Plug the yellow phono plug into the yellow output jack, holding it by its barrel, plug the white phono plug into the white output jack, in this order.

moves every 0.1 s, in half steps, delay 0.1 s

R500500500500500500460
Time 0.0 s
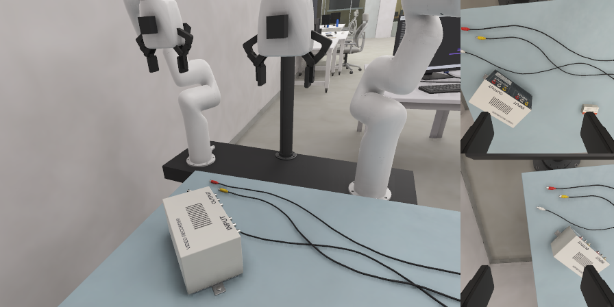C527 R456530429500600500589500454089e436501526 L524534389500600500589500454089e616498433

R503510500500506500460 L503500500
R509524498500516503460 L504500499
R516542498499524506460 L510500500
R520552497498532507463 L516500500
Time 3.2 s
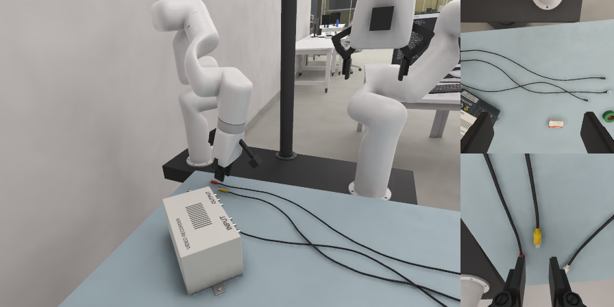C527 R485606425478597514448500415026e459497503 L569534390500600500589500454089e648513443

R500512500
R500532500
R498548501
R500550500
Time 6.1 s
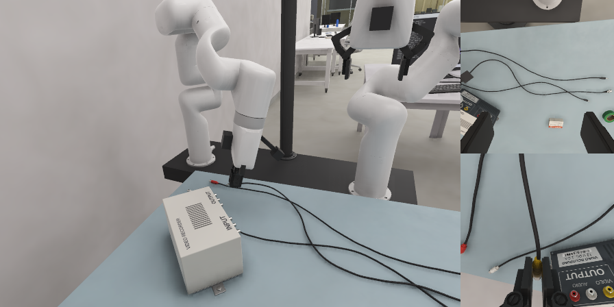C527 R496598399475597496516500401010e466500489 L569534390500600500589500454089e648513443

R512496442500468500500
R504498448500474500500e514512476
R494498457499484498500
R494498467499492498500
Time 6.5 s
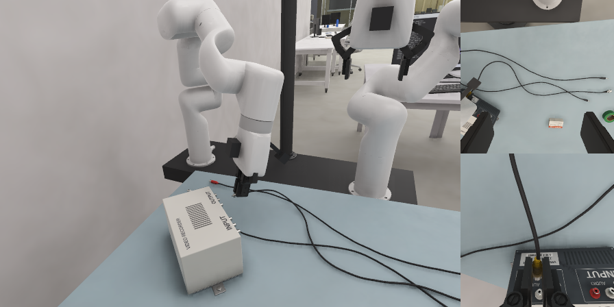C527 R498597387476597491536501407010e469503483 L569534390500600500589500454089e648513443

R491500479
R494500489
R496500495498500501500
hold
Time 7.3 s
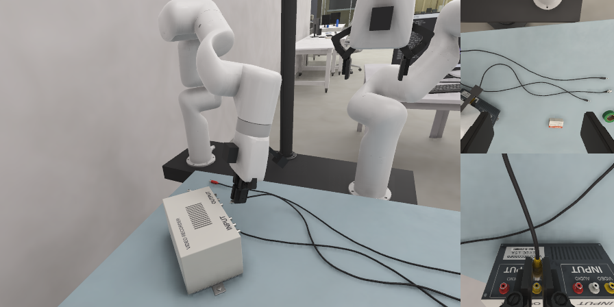C527 R496597383476597490538500408010e469504481 L569534390500600500589500454089e648513443

R486500496
R486500496
R489500496
R489500496
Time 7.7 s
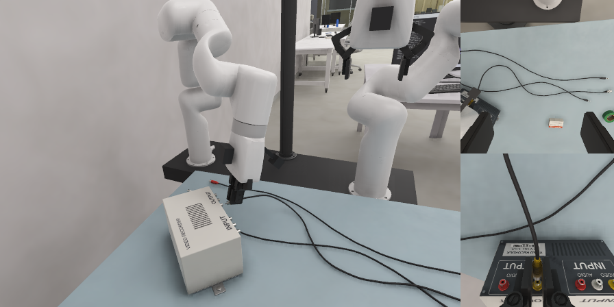C527 R494597382476597490538500407010e468504481 L569534390500600500589500454089e648513443

R492500496
R492500496
R492500496
R490502497
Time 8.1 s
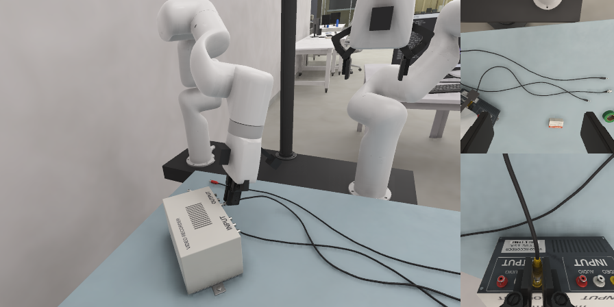C527 R492597381476597490538500408010e468504481 L569534390500600500589500454089e648513443

R490502497
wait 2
R486502496
R481502495500502503500
R475502494
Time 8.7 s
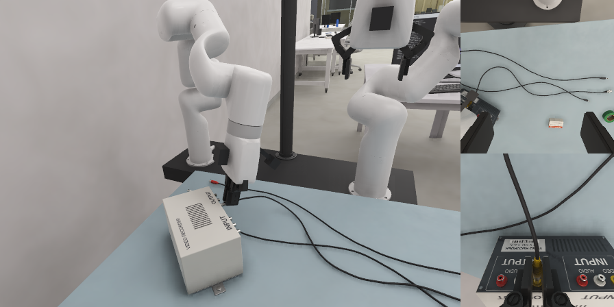C527 R491597381476597490538500408010e468504481 L569534390500600500589500454089e648513443

R475502494
R471502492501504504500
R468502492
R468502492
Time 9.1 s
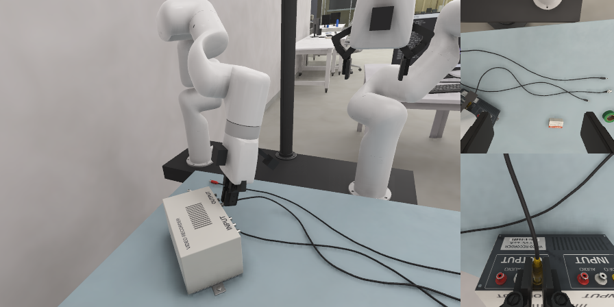C527 R491597381476597490538500408010e468504481 L569534390500600500589500454089e648513443

R467502493
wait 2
R483502495500502503500
R494502499500502500500
R500502500500500500500
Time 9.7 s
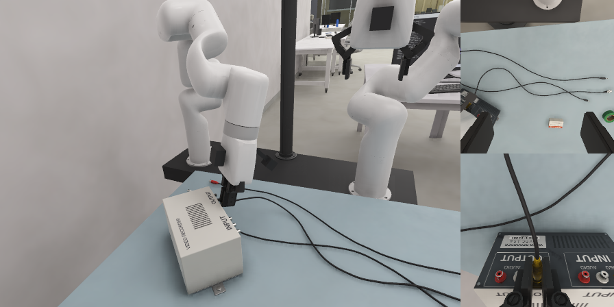C527 R490597380476597490539500408010e468504481 L569534390500600500589500454089e648513443

R506502501
hold
hold
R503502500
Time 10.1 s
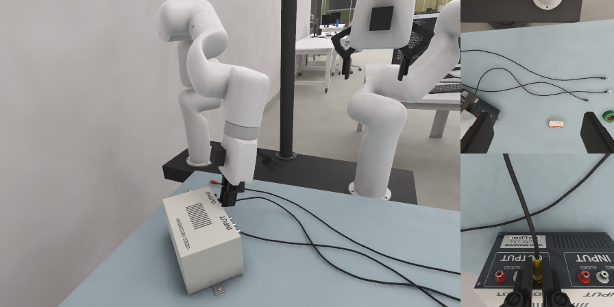C527 R490597380476597490538500408010e468504480 L569534390500600500589500454089e648513443

R500502500
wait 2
R500502500500500500510
R500502500500500500507
hold
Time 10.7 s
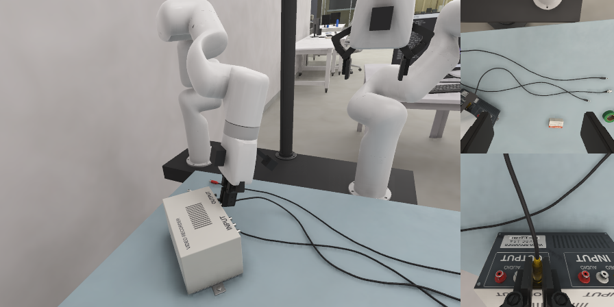C527 R490597380476597490538500408018e468504480 L569534390500600500589500454089e648513443

hold
hold
hold
R507472505
R508448514500502500500
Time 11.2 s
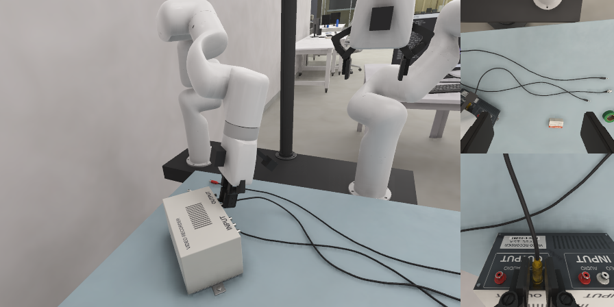C527 R490596381476597491538501408017e468503481 L569534390500600500589500454089e648513443

R498444527499514498500
R476466544502528499500
R463484550501536502500
R461490551500538500500
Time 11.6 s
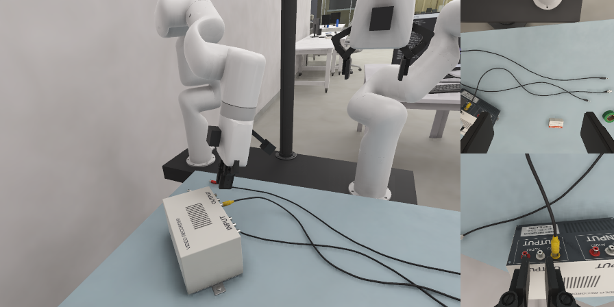C527 R487587389475597494522499402017e464500489 L569534390500600500589500454089e648513443

R461500554502538499500
R457498552500540500500
R461496551501540502500
R460498552501538502500
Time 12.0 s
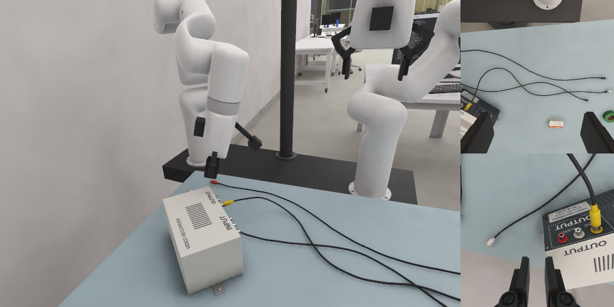C527 R478586400474597502493500400017e461498496 L569534390500600500589500454089e648513443

R459498551500538500500
R458502554502540499500
R462510548502538499500
R463522547501538502500
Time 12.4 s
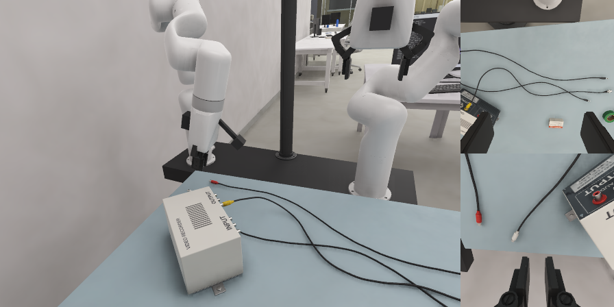C527 R469587411476597509465500406017e457497504 L569534390500600500589500454089e648513443

R470534542501538502500
R476544537500538500500
R479550532500538500500
R481552531500538500500
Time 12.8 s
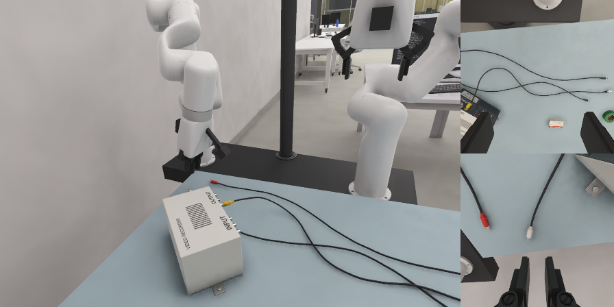C527 R464596419479597515440500420017e456497507 L569534390500600500589500454089e648513443

R481550528502536499500
R484542525500530500500
R490530516500522500500
R495520509500512500500
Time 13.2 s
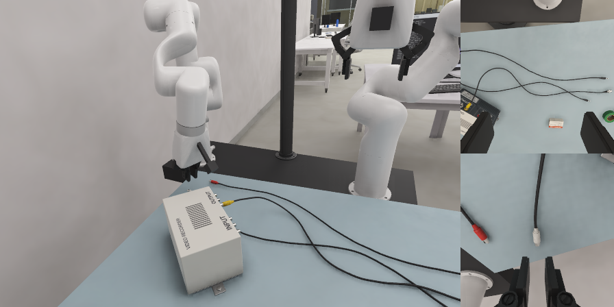C527 R460605424483596520424500436017e456497506 L569534390500600500589500454089e648513443

R497508502
hold
R500498500499500498500
hold
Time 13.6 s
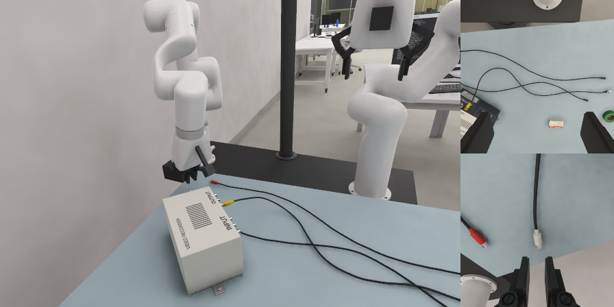C527 R460606425484597520422500437017e455497506 L569534390500600500589500454089e648513443

hold
R500520500500490500509
R500540500500482500500
R500552503501484502500
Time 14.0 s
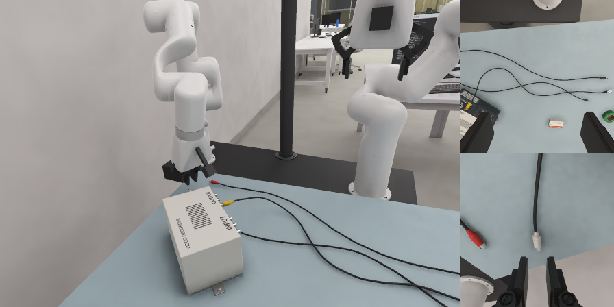C527 R460610425483597520426501432026e456497504 L569534390500600500589500454089e648513443

R500546500498488501500
R500536503
R498524501
R499512498
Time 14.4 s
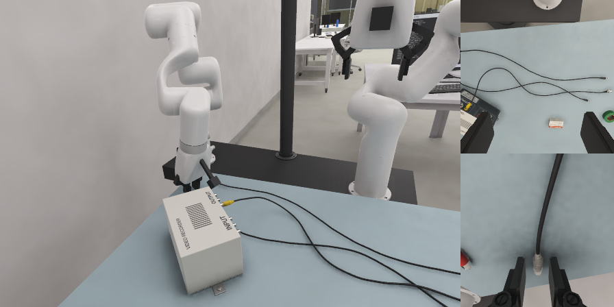C527 R460618425481597518430500429026e457497499 L569534390500600500589500454089e648513443

hold
hold
hold
R500500500500500500474
hold
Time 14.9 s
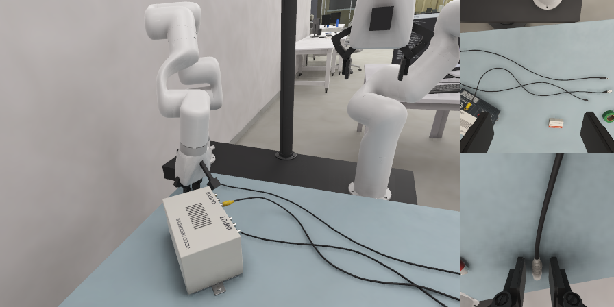C527 R460618425481597518430500429024e457497499 L569534390500600500589500454089e648513443

hold
R500500500
hold
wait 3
R500478500500494500500
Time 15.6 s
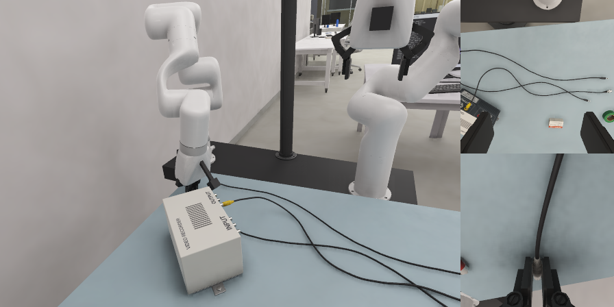C527 R460618425481597518430500429010e457497499 L569534390500600500589500454089e648513443

R500456500500486500500
R503438495500476500500
R509438493503466500500
R521440481500462500500
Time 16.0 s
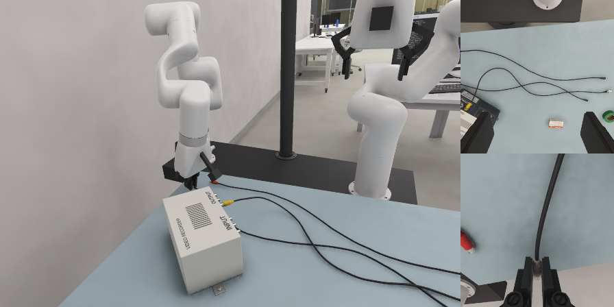C527 R460609424479597515440500420010e455496507 L569534390500600500589500454089e648513443

R533452474500462500500
R544470465501462502500
R552482459501462502500
R553492458501464502500
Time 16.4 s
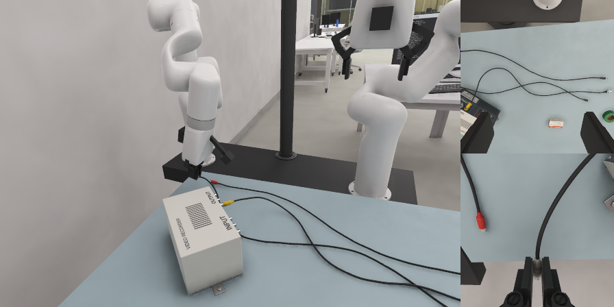C527 R468600418475597509465500406010e457497506 L569534390500600500589500454089e648513443

R553492455499462498500
R555496456499462498500
R553496458500462500500
R555494456500462500500
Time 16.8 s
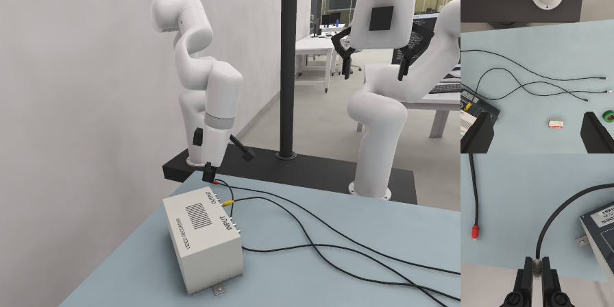C527 R479599409474597502493500400010e460498499 L569534390500600500589500454089e648513443

R553494455499462498500
R551496454499462498500
R547496453500464500500
R537496453498466501500
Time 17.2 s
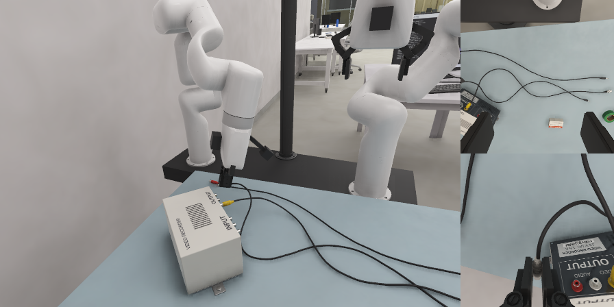C527 R491597399475597495521500402010e464499491 L569534390500600500589500454089e648513443

R524496453498470501500
R508496458499482498500
R494498464499492498500e512508483
R491500476
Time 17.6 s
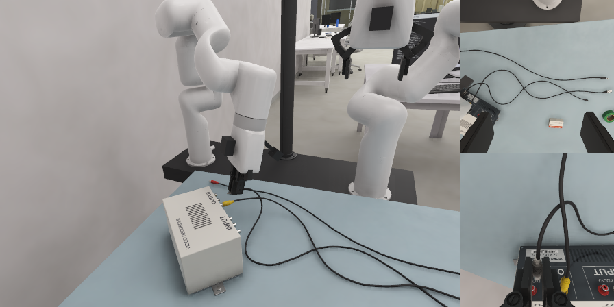C527 R495597390476597490538500407010e467501486 L569534390500600500589500454089e648513443

R496500488500500500500
hold
hold
hold
